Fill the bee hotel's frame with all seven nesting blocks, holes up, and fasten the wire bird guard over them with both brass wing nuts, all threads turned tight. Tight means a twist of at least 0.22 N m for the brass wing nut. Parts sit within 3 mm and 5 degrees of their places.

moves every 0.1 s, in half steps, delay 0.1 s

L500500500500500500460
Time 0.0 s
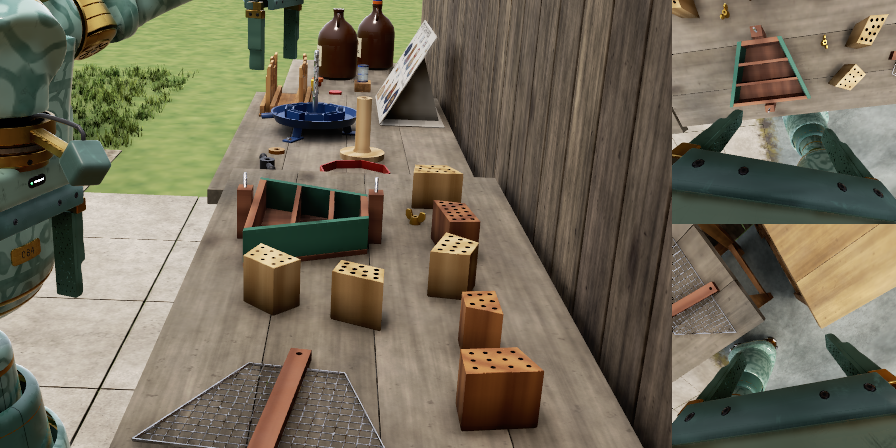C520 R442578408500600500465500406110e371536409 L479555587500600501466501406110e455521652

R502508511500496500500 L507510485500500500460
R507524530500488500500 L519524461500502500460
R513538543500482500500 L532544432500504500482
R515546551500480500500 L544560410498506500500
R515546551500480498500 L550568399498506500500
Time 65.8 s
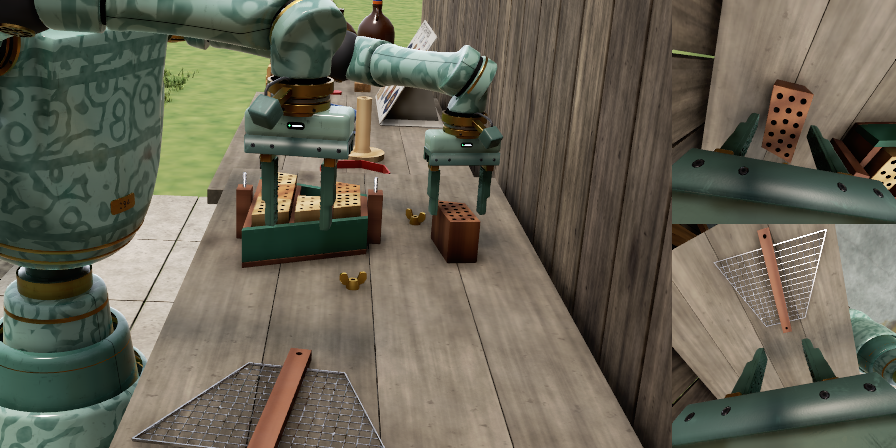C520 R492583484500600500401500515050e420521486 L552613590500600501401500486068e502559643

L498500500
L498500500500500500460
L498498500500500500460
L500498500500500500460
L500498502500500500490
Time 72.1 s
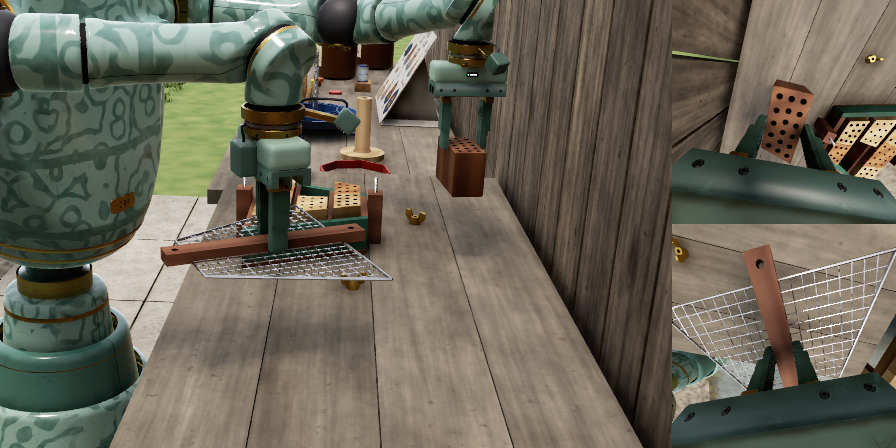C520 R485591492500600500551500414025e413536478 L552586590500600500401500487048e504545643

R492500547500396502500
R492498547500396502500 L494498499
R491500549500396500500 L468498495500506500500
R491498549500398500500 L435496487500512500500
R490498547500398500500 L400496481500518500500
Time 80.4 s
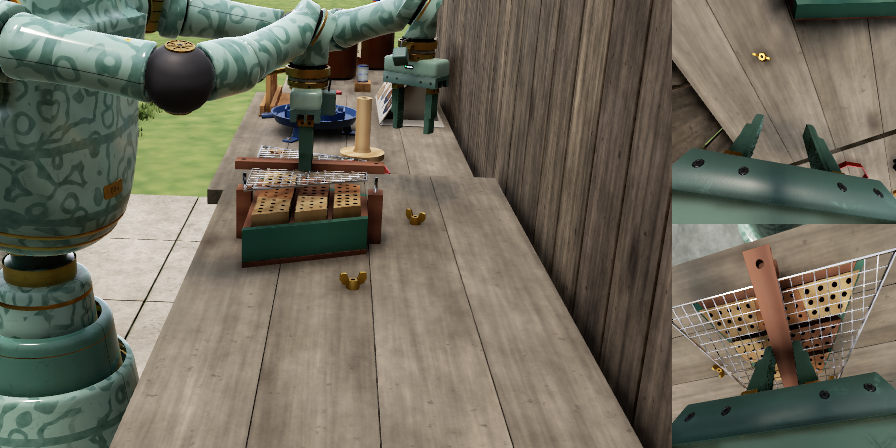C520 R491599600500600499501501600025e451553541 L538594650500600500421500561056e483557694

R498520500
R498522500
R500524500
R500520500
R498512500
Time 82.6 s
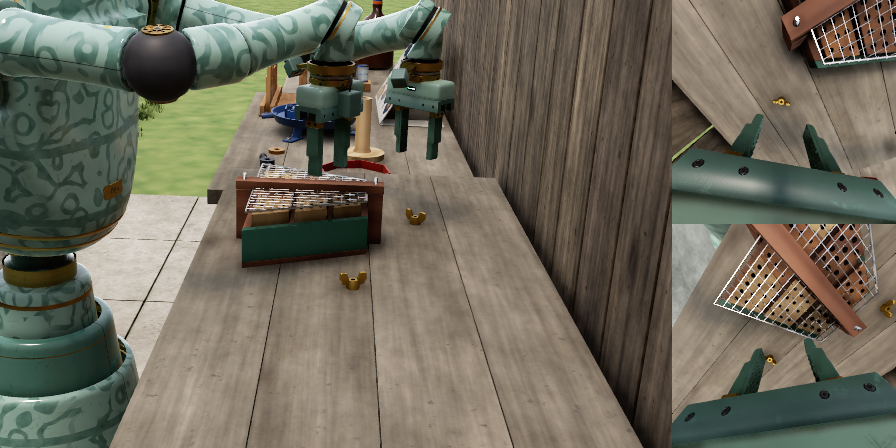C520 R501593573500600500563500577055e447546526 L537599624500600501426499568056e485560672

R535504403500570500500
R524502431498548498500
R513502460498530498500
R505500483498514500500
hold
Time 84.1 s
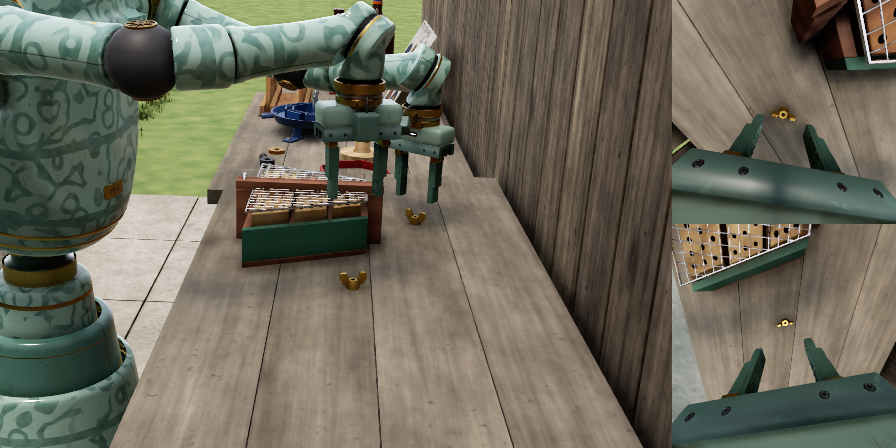C520 R510594549500600500595500530055e444544520 L539619624500600500423500564056e482569670

L500530500
L498516500
hold
hold
hold
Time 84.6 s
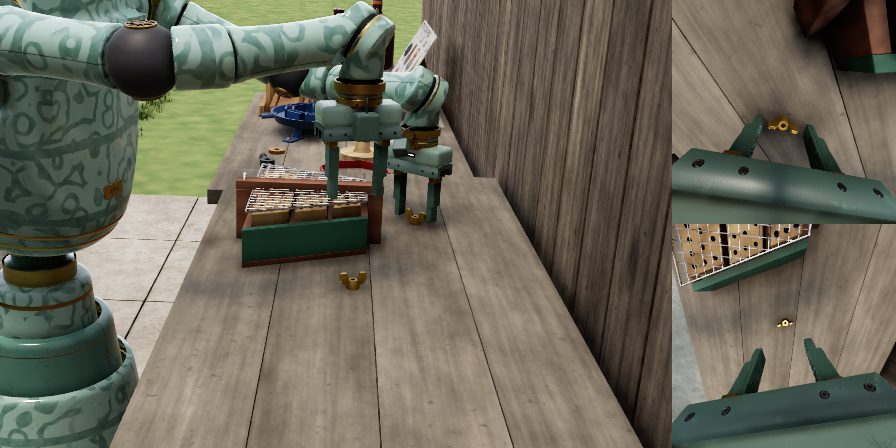C520 R510594549500600500595500530055e444544520 L539626624500600500423500564056e481572669

L500498502500500500460
L500498502500500500460
L500498500500500500460
L498498500500500500490
L498498500500500500490
L498500500500500500490
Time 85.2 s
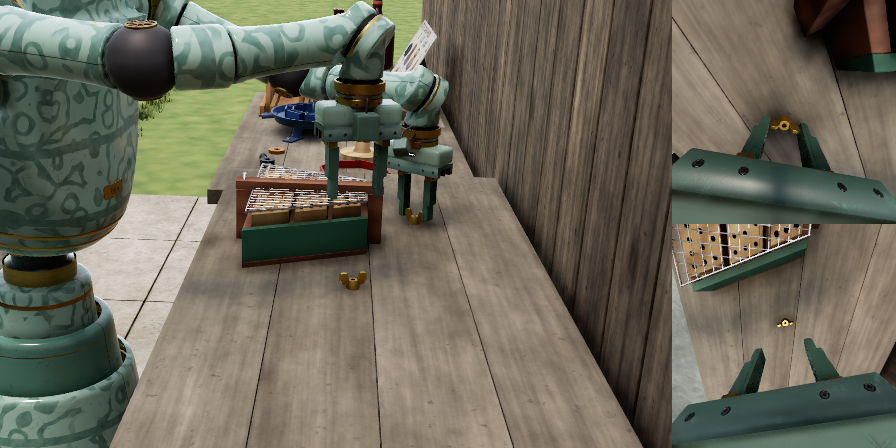C520 R510594549500600500595500530055e444544520 L539626624500600500423500564039e481572669

hold
L500498500
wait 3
R500518502 L498468500
R502536500 L498434500
R502536500 L498408502
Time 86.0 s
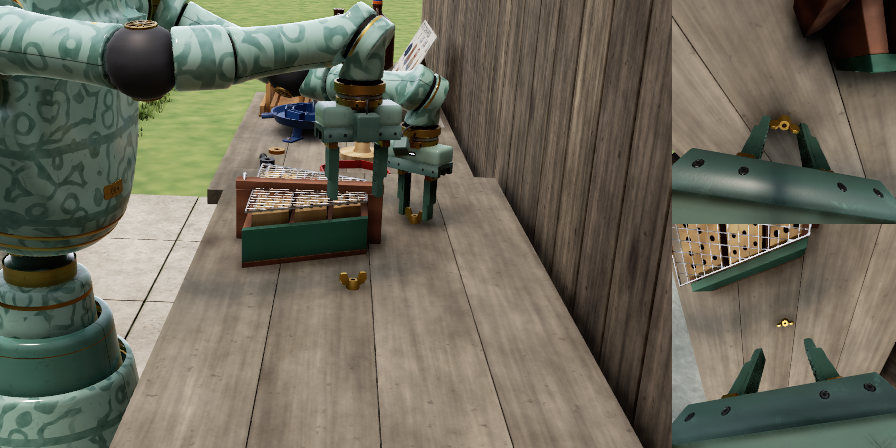C520 R510596549500600500595500530055e444545520 L539624624500600500423500564039e482571669

R500524500 L498394502500498502500
R500512500 L496390499500494502500
L495396495500484502500
L488422488500458502500
R498498502 L483452481500430502500
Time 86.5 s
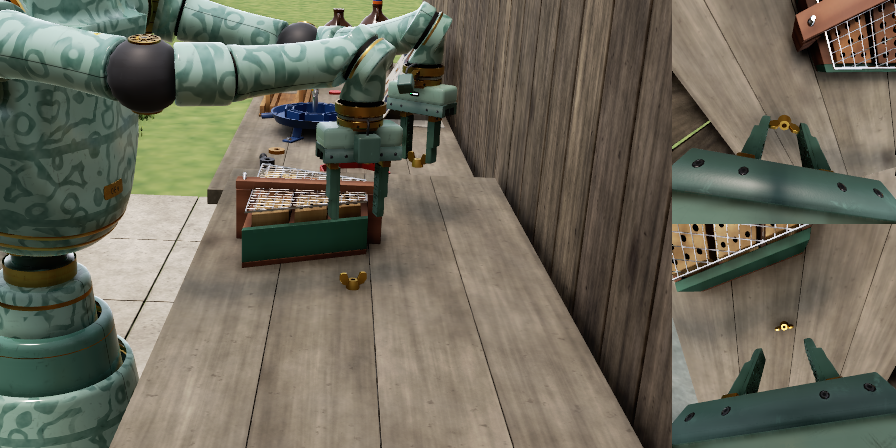C520 R510602549500600500595500530055e444548521 L538598624500600500419500559039e485559671

L480476474500412502500
L477490472500402502500
L475496469500398502500
L475500469500396502500
L475502469500396502500
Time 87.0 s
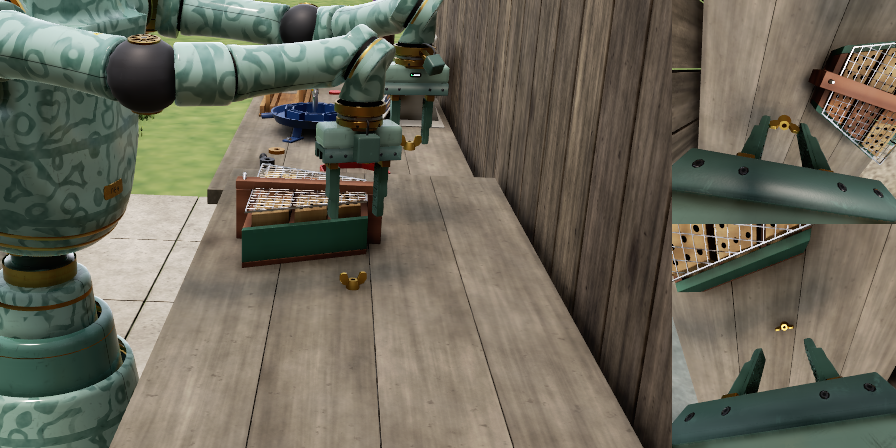C520 R510602550500600500595500530055e444548521 L533591617500600500401500484039e486551671

L477502472498396502500
L477502472498396502500
L477502472500396502500
L475502469500396502500
L475500469500396502500
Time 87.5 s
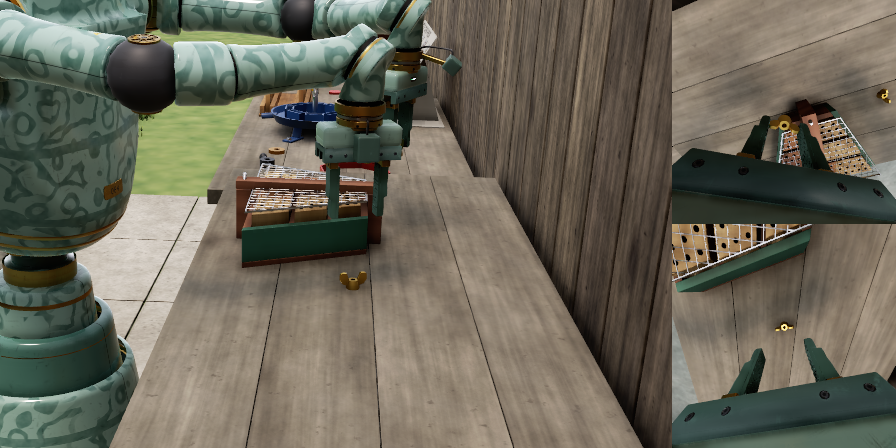C520 R510602550500600500595500530055e444548521 L527592609500600500457500410039e487546669

L475502471500398502500
L477502472500400500500
L480502474500414500500
L483500481498430502500
L488500488498450502500
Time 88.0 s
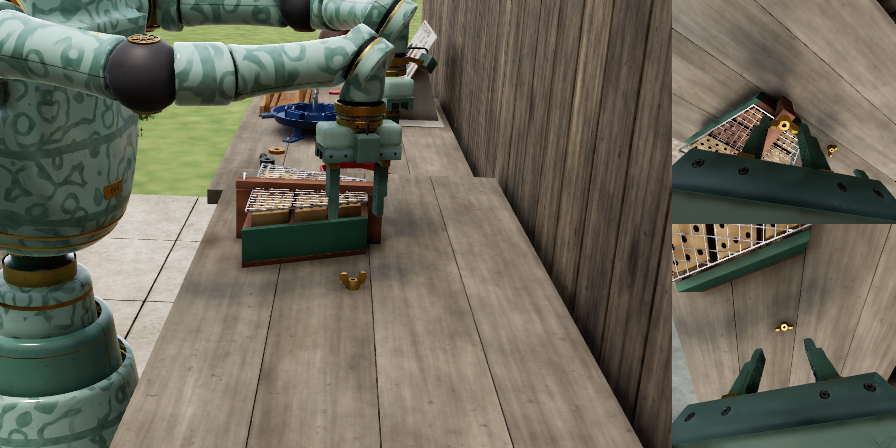C520 R510602550500600500595500530055e444548521 L521593601500600501544501410039e487540665

L491500492500470500500
L495498495500486500500
hold
hold
hold
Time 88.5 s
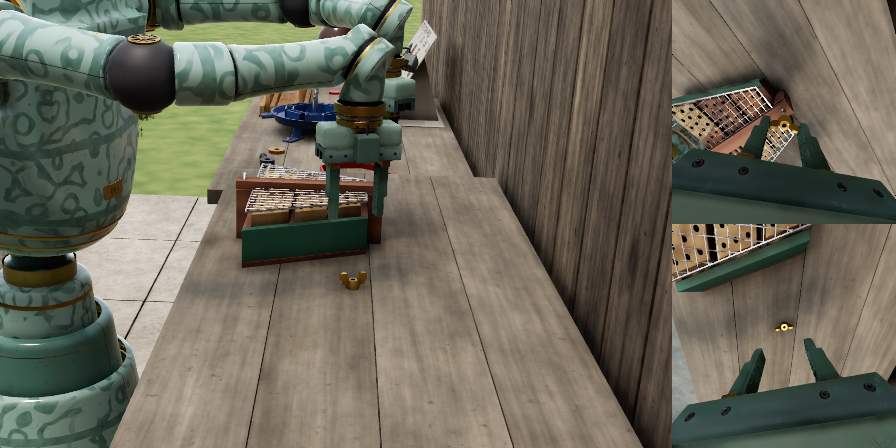C520 R510602550500600500595500530055e444548521 L520593599500600500566500425039e486539664

R500528500500504500500
R500558500500506500500
R500576500500506500500
R500578500500506498500
R500570500500506498500
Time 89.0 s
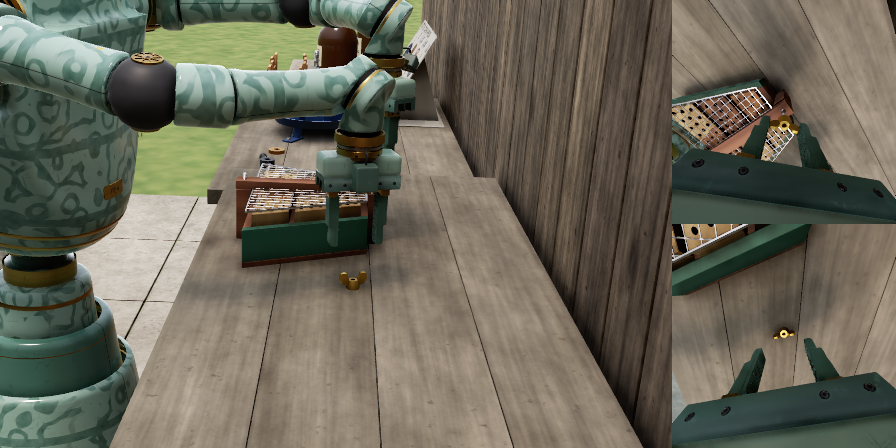C520 R510614549500600500597501526055e444554522 L520593599500600500566500425039e486539664

R500558500
R500544500
R498532500
R498516502500500500500
hold
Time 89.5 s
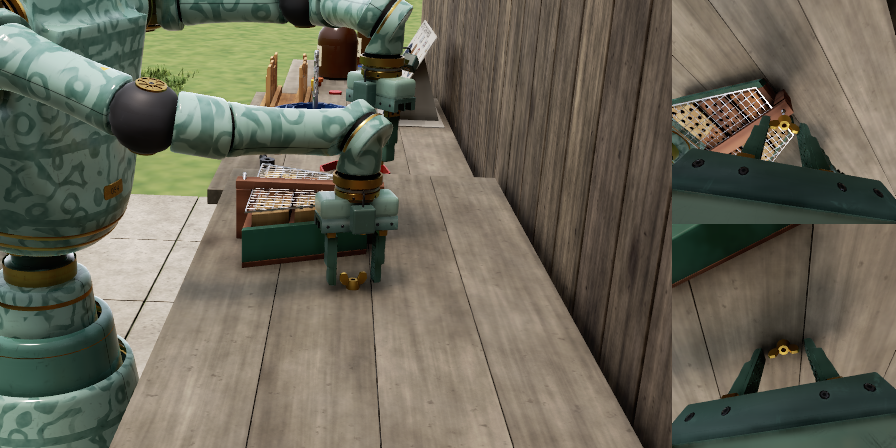C520 R510627549500600500597500524055e443562524 L520593599500600500566500425039e486539664

hold
R500498500500500500460
R500498500500500500460
R500498500500500500460
R498498500500500500490
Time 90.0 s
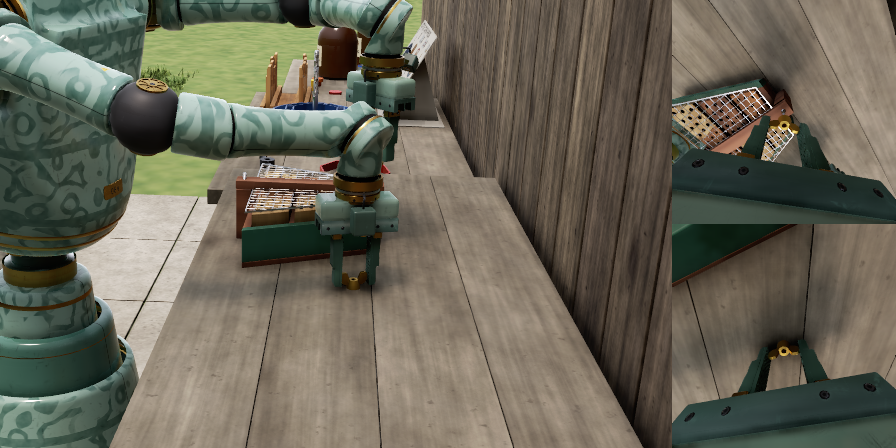C520 R510627549500600500597500524039e443562525 L520593599500600500566500425039e486539664

R498498500500500500490
R498498500500500500490
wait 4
R500472502500498500500 L501498504500484500500
R500446502 L505496509500468500500
R498428500500498500500 L503494509500470500500
R498422500500496500500 L501496506500478500500
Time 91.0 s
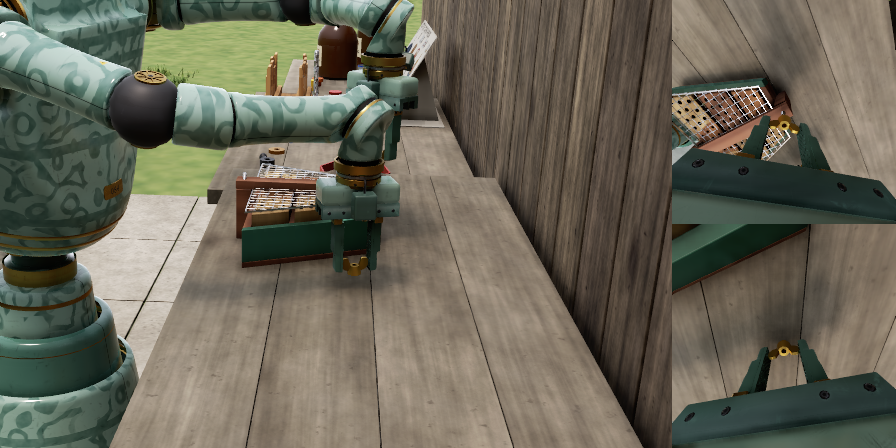C520 R510620550500600500597500525039e443560524 L520593600500600500576500435039e486538665

R498418500500496500500 L500498502500488500500
R498418502500496500500 L500498502
R498422502
R500430500500498500500
R500448500
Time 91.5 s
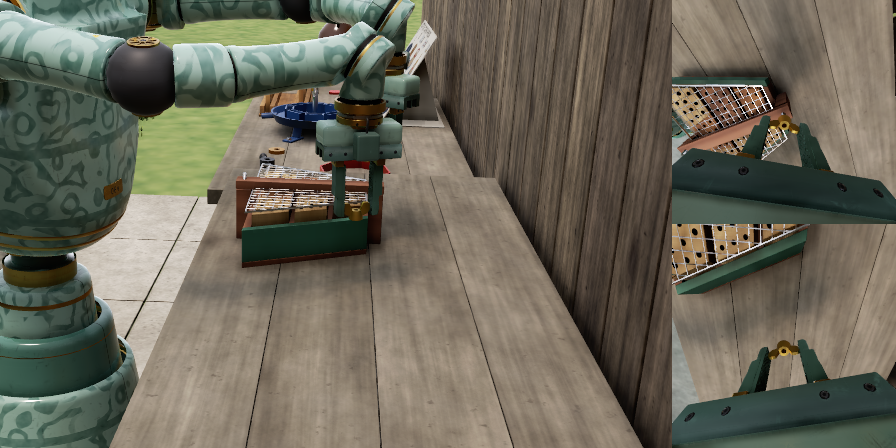C520 R510599549500600500596500528039e444549521 L521592601500600500581500441039e486537665

R498466500500498502500
R498484502
hold
hold
hold
L497512495
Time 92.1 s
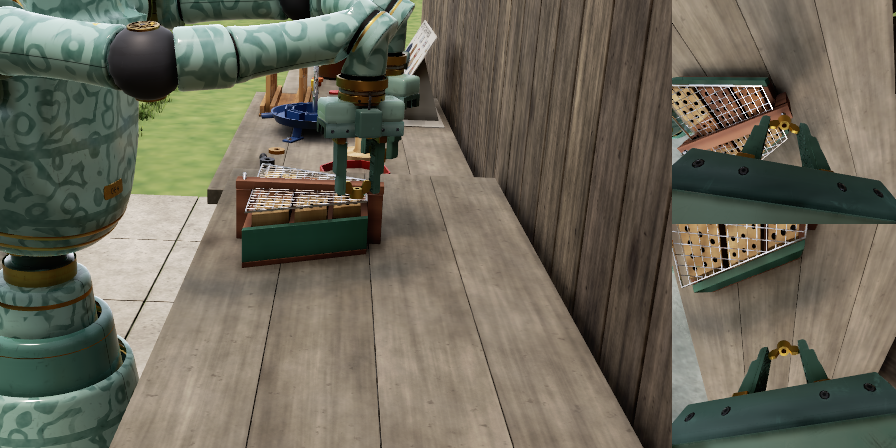C520 R510593549499600500596501529039e444545521 L521592601500600500581500441039e486537665

L493526493
L493526493
L495518495
L498514500
L498514502
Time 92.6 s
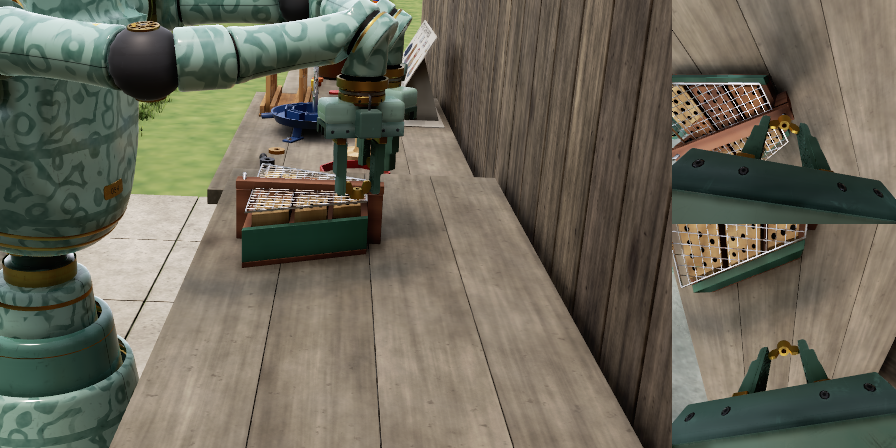C520 R510593550499600500596501529039e444545521 L520597599500600500581500441039e486540664

L500516500
L498518500
hold
L498504500
hold
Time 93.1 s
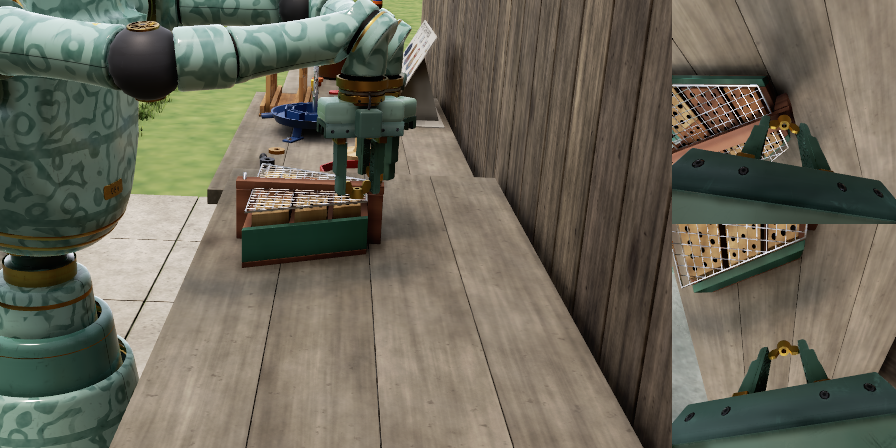C520 R510593550500600500596500529039e444545521 L520601600500600500581500441039e486542664

R500498500
L498504500500508500500
L498504500500548498500
L498504502498592498500
L498504502498616498500
L500504500498620498500
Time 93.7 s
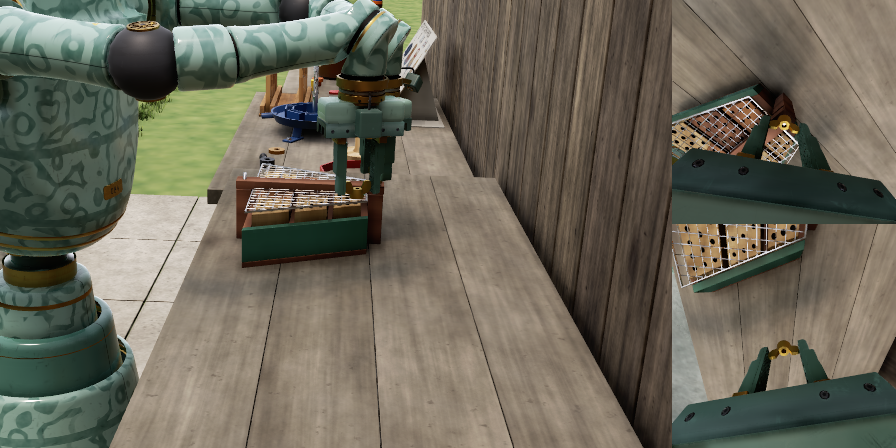C520 R510593549500600500596500529039e444545521 L520601600500600500547500412039e486544664

L500504500500620498500
L500502500500620498500
L502502500498620498500e496534499
L502502500498620498500
L502502498500620498500
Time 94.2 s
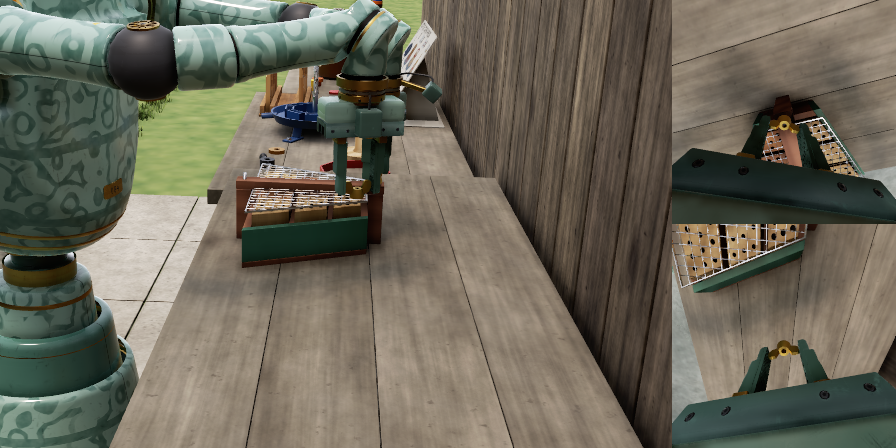C520 R510593550500600500596500529039e444544521 L519601600500600500443500418039e486550664

L502502498500622498500
L502502498500622498500
L500502498498620498500
L500502498499620496500
L500502498499620496500
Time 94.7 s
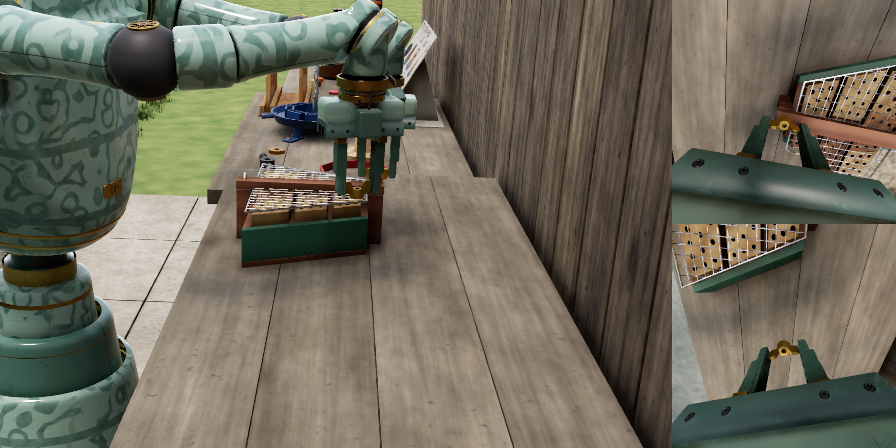C520 R510593550500600500596501529039e444544521 L520601600499600500401499513039e485556663

L500502498501620496500
L500500498501622496500
L498500498498622498500e492530490
L498500498498620498500
L498500498498620498500
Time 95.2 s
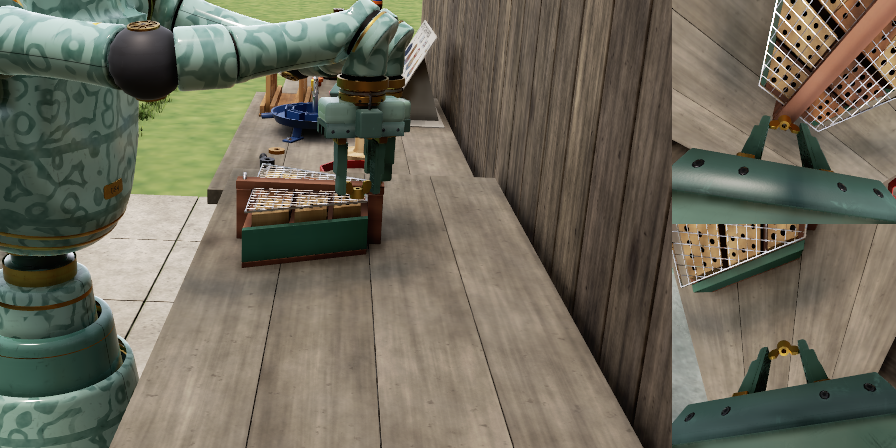C520 R511593549499600500596501529039e444544521 L520601600500600501468499595039e483562660

L498500498498620498500
L498500500498620498500
L498500500498620500500
L498500500498620500500
L498500502498618498500e495512495
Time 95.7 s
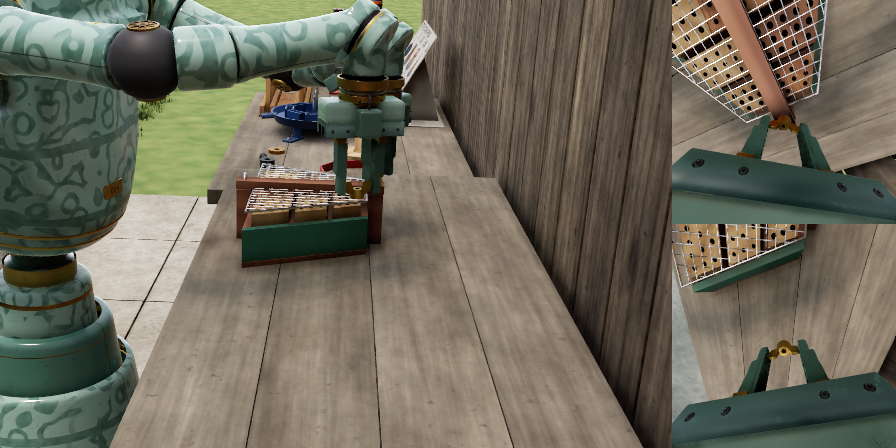C520 R510593549500600500596501529039e444544521 L520601599500600500570500571039e481567657

L498500502500618498500
L498500502500612498500
L500500502500570498500
L499500504500526498510
L499500504500504498509
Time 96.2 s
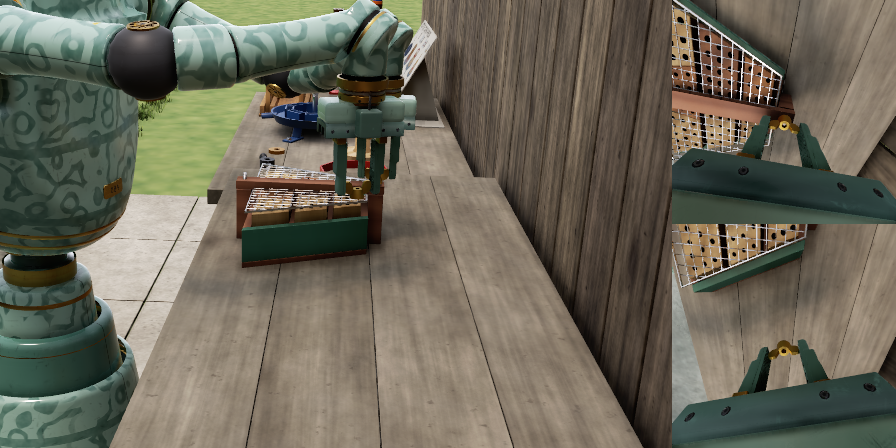C520 R510593549500600500596501529039e444544521 L520601599499600500600501494039e480569655

hold
hold
L498498500500492500500
L500498500500452500500
L500498500500410502500
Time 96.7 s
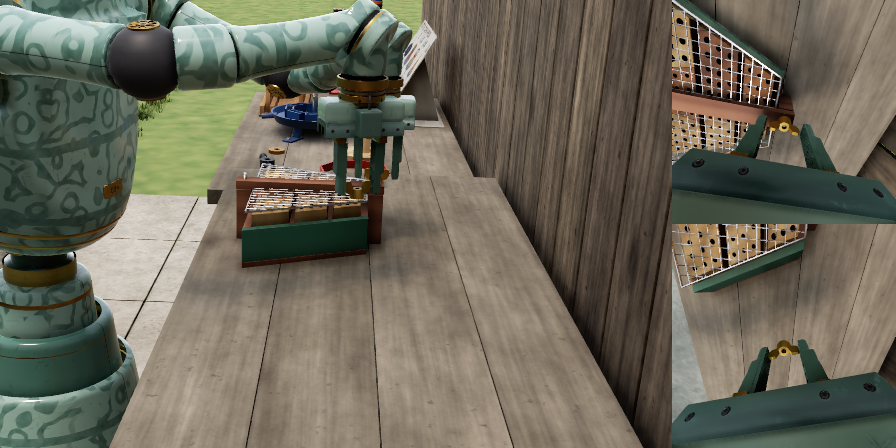C520 R510593549500600500596501529039e444544522 L520602599500600500600500500048e480570656

L498498500500388502500
L498500500500384502500
L500498500500384500500
L500498500500384502500e507488509
L498498500500384502500
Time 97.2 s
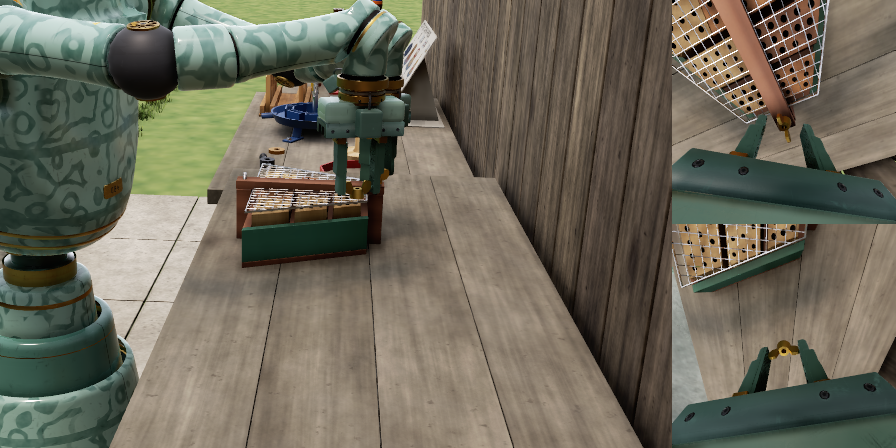C520 R510593549500600500596501529039e444544521 L520601599500600500552500585048e482565659

L498500502500384502500
L498498502500384500500
L498500500500384502500
L500498500500384502500
L500498500500384502500
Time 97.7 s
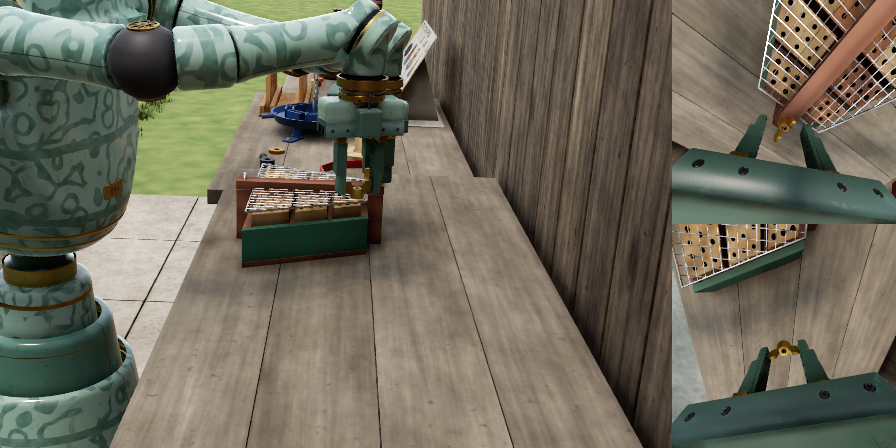C520 R510593549500600500596500529039e444544521 L520602599500600500450500586048e484560661

L498498500500384502500
L498500500500384502500
L498500502500384502500
L498498502500384500500
L498498500500384502500
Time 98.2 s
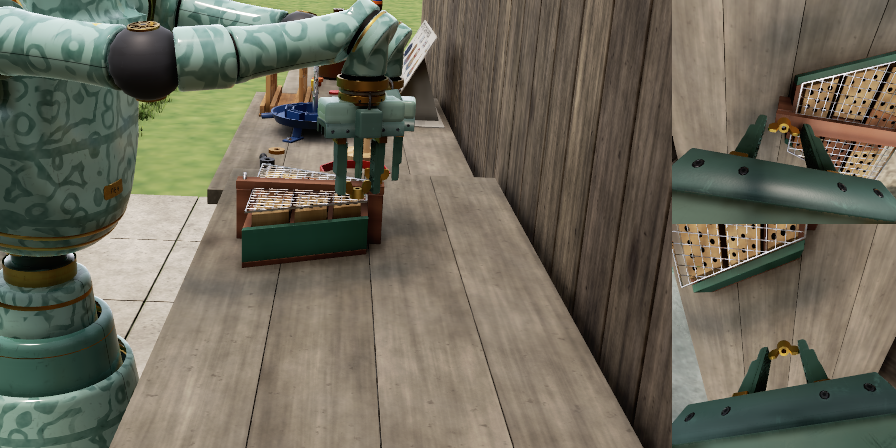C520 R510593549500600500596501529039e444545521 L520602600500600500400500497048e485554663

L498498500500384502500
L500500500500382502500
L498500500500390502500
L498498500500432500500
L498498502500476500500
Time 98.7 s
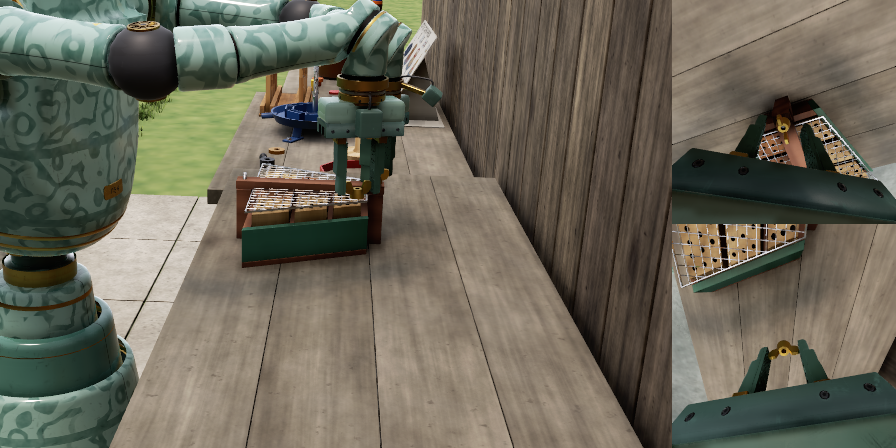C520 R510593549500600500596501529039e444545521 L520602600500600500450500413048e486548664

hold
hold
hold
L498498500500500500460
L500498500500500500460
L500498500500500500467
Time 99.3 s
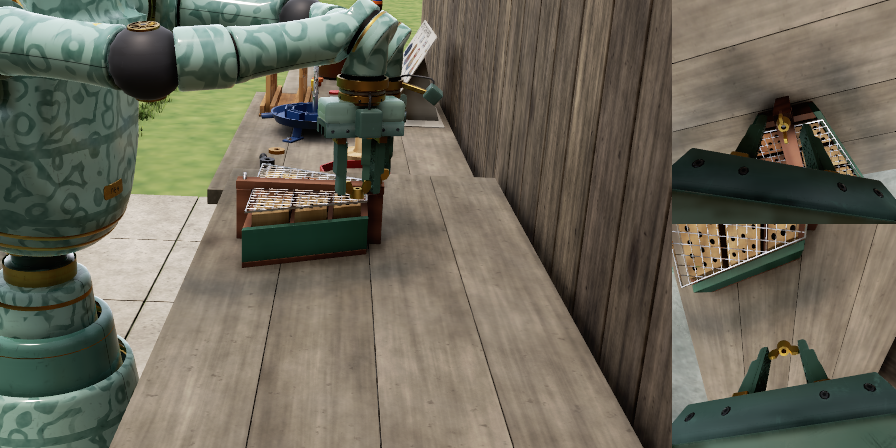C520 R510593549500600500596501529039e444545521 L520602600500600500454500411033e486548664

hold
L498500500498526500500
L498498500498572498500
L500498500500604498500e497528495
L500498500500614498500
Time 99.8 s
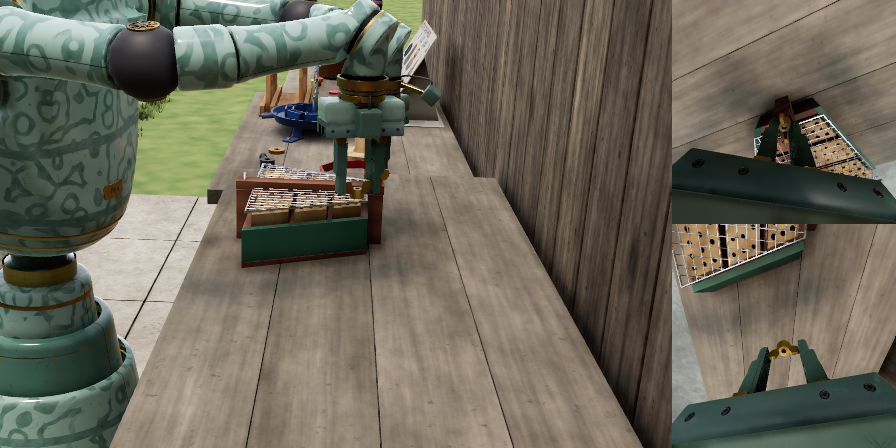C520 R511593550500600500596501529039e444545521 L520602600500600500434500424016e486549664

L500498500500616498500
L500498500500616498500
L498498500500616498500
L498498500498618498500
L498498500498618498500
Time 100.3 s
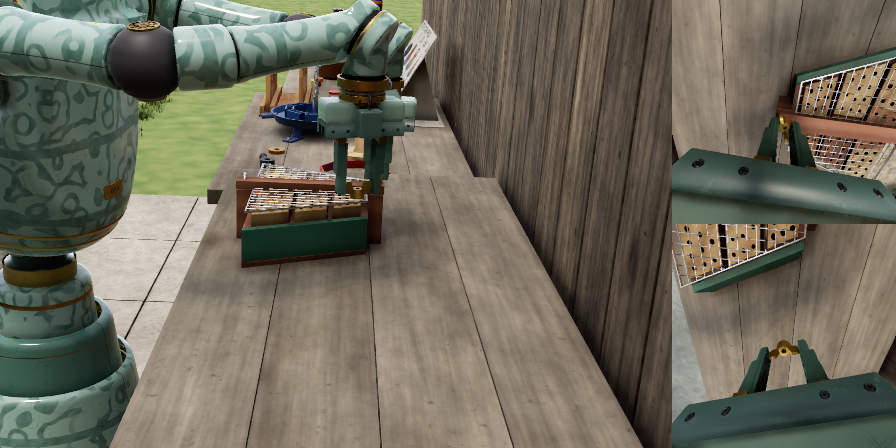C520 R511593549499600500596501529039e444544521 L520602600499600500402499521016e485556663

L500498500499616496500
L498498500499616496500
L500498500498616498500
L498498500500616498500
L500498502500616498500
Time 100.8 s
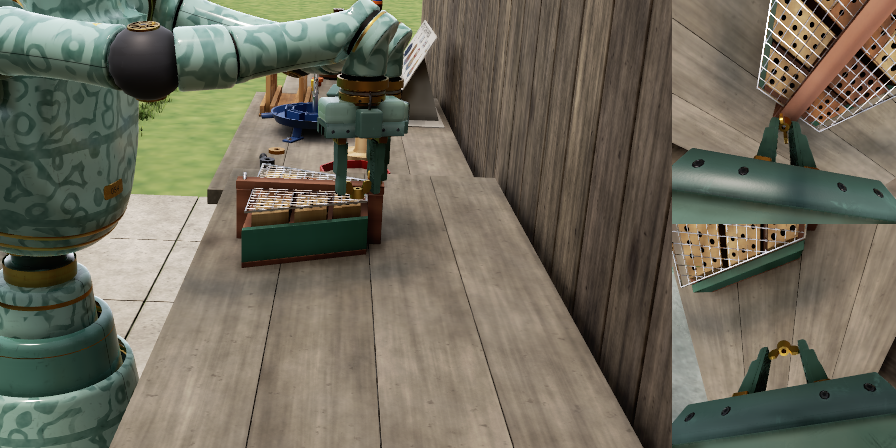C520 R511593549499600500596501529039e444544521 L520602600500600500472500596016e484561661

L500498502500618498500e492524488
L500498502500616498500
L500496500498616498500
L500496500498616498500
L500496502500616498500
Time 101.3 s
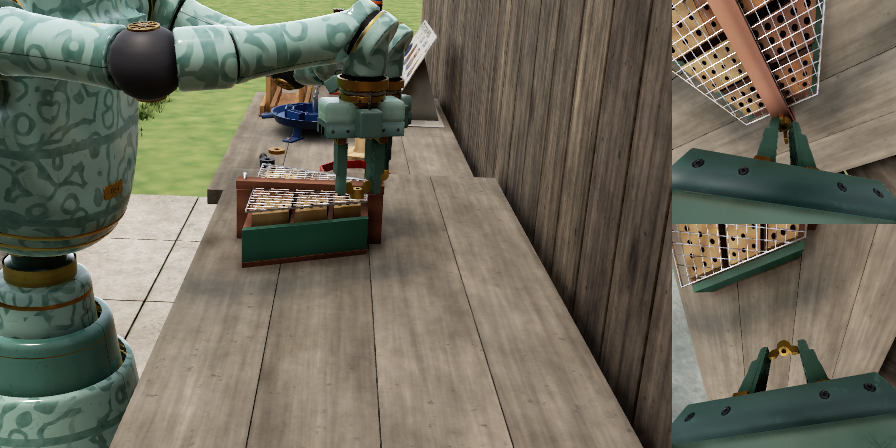C520 R510593549500600500596501529039e444545521 L520602600499600500571500570016e482566658

L500496502500616498500
L500496502500592498500
L500496500500546498500
L500496500498512498532
hold
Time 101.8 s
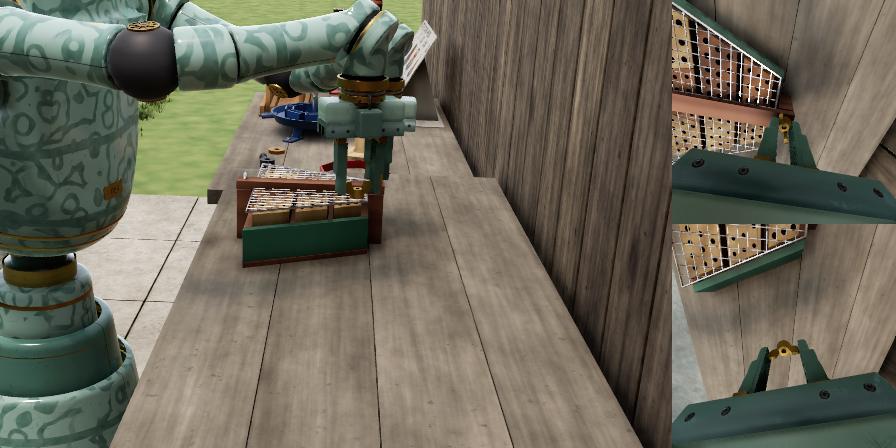C520 R510593549500600500596501529039e444545521 L520602600499600500600501494016e480569656

hold
hold
L498500500500474500500e498500498
L498500500500428500500
L498500500500396502500
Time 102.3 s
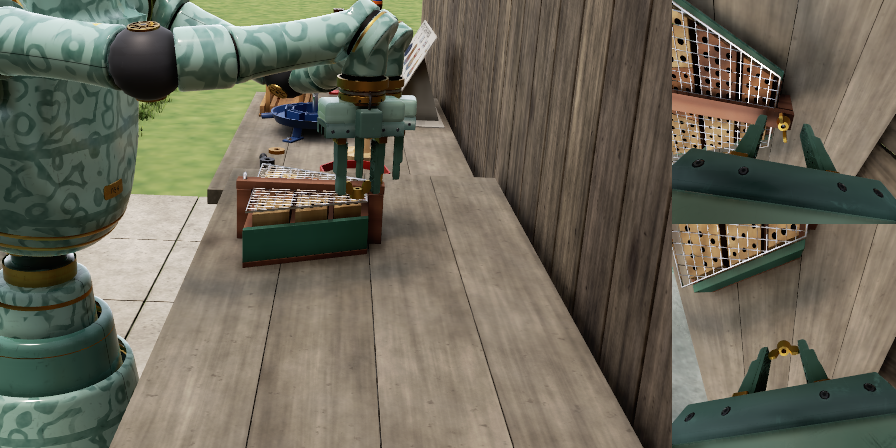C520 R510593549499600500596501529039e444544521 L520602600500600500600500500048e480570656

L498498502500386502500
L498498502500384502500
L498498502500384502500
L498498500500384502500
L498498500500384502500
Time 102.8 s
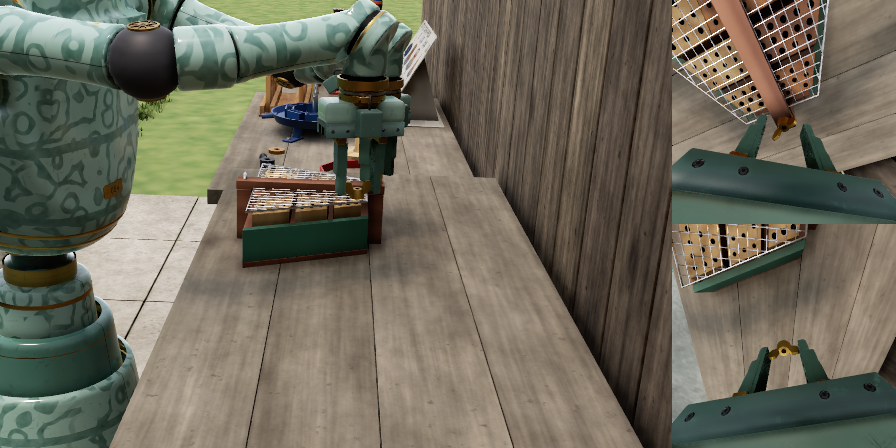C520 R510593550499600500596501529039e444544521 L520602600500600500552500585048e482565660

L498498500500384502500e505486507
L498500500500384502500
L500498500500382502500
L500498502500382500500
L498498502500384502500
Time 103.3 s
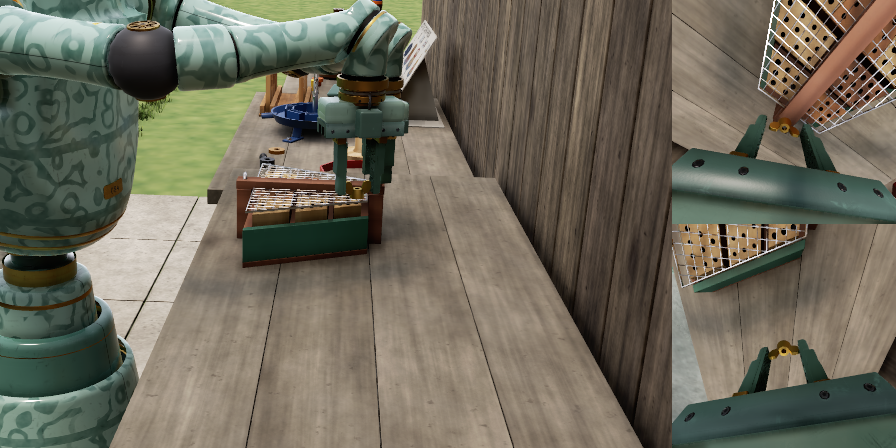C520 R510593549500600500596501529039e444544521 L520602600500600500449500586048e484560662

L498498500500386502500
L498498500500384502500
L498500502500384502500
L498498502500384502500
L498498502500384502500
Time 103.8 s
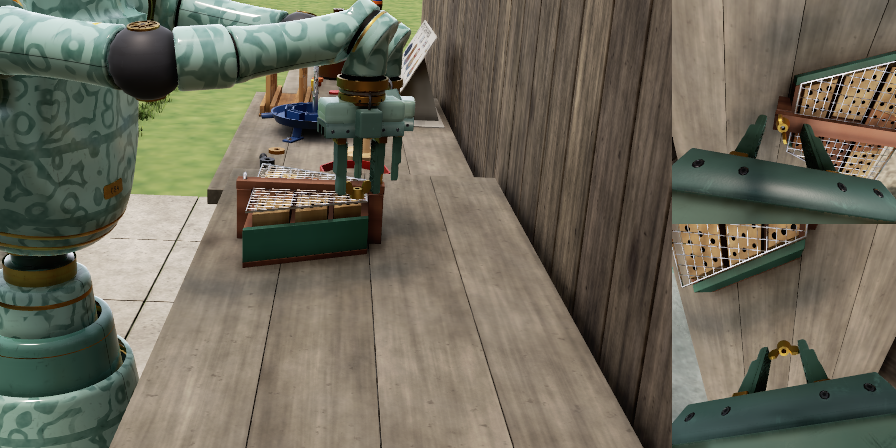C520 R510593549500600500596501529039e444544521 L520602600500600500400500497048e485554664

L498498500500384502500
L500500500500384502500
L498498500500384502500
L498498502500384502500
L498498502500384502500
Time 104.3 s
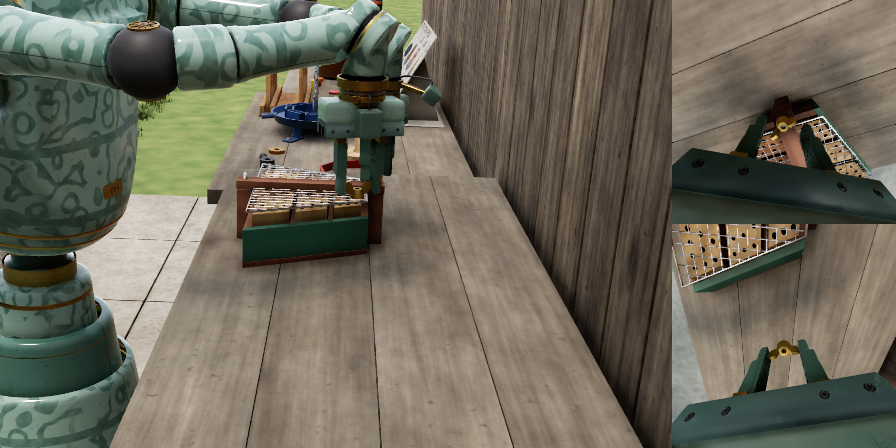C520 R510593549499600500596501529039e444544521 L520602600500600500455500411048e486548664

L498498500500384502500
L500498500500408500500
L498500500500454500500
hold
hold
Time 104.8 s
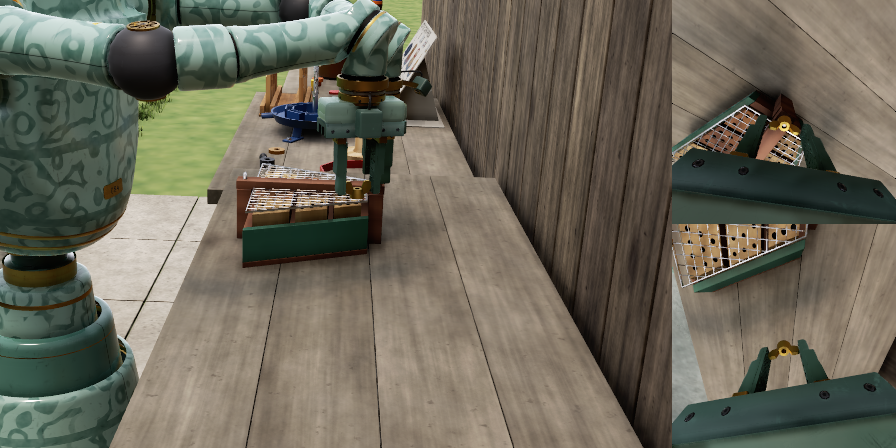C520 R510593549500600500596501529039e444544521 L520602600500600500537500407048e486543664

L500498502
hold
hold
L498498500500500500484
hold
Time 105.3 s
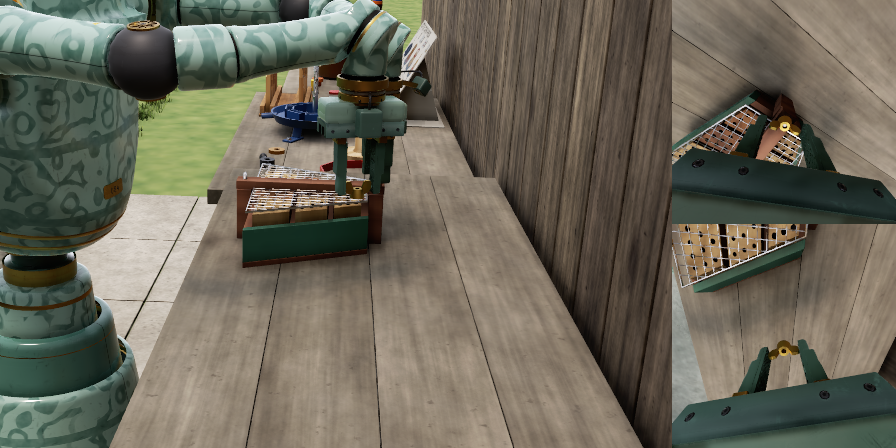C520 R510593549500600500596501529039e444544521 L520602600500600500537500407047e486543665

hold
hold
L498498500500526500492
L498498500500572500500
L500498500500604498500
L500498498500616498500
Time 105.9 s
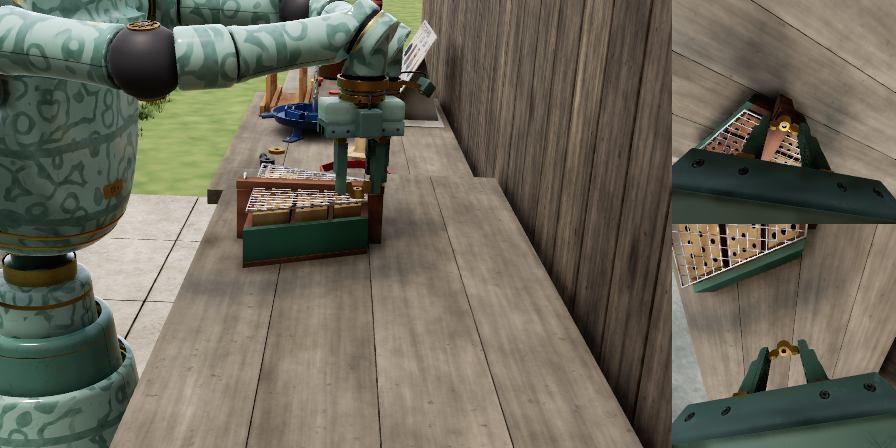C520 R511593550499600500596501529039e444544521 L520602600500600500515500401039e486545665

L500498498498618498500
L500498498498618498500
L498498498498616498500
L498498498500616498500
L498498498500618498500
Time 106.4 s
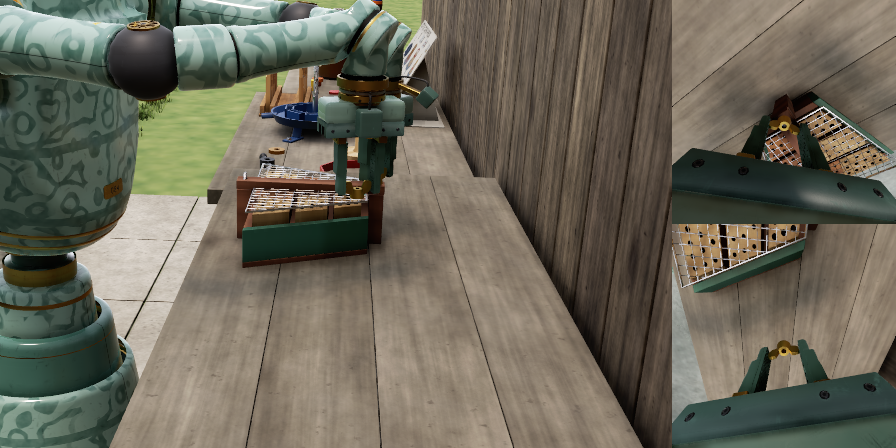C520 R511593550500600500596501529039e444544521 L520602600500600500421500439039e486551664

L498498498500618498500
L498498498498618498500
L496496497499618496500
L496496497499618496500
L496496497498618498500e493528493
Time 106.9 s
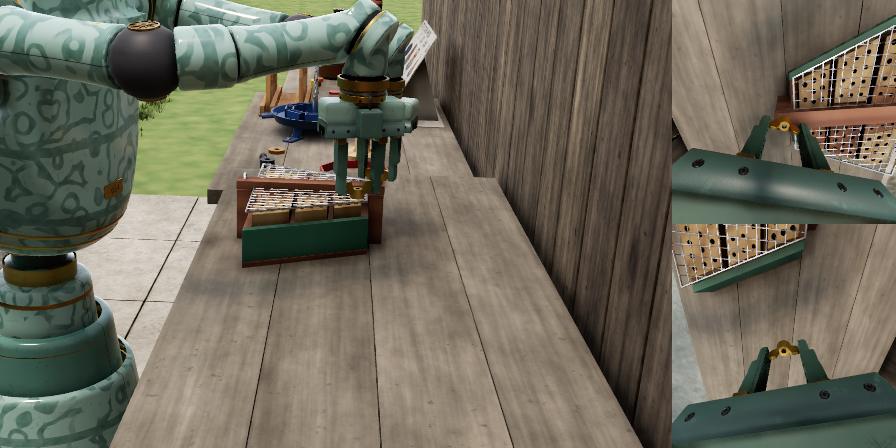C520 R511593549499600500596501529039e444544521 L520602600499600500409499541039e485556663

L496496499498618498500
L496496499498618498500
L496496499498618498500
L496496499498618498500
L496496499498618498500
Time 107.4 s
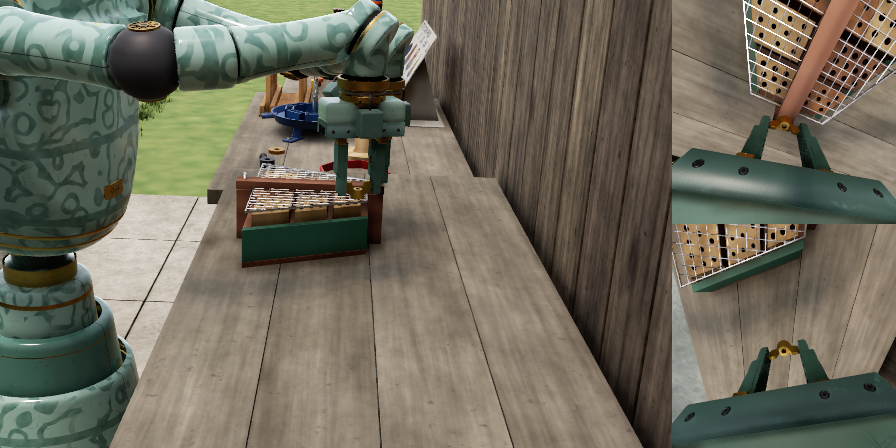C520 R511593549499600500596501529039e444544521 L520602600499600500493500600039e483562661

L496496499498616498500
L496496499500616498500
L498496502500618498500e490522486
L498496502500618498500
L498496502500618498500
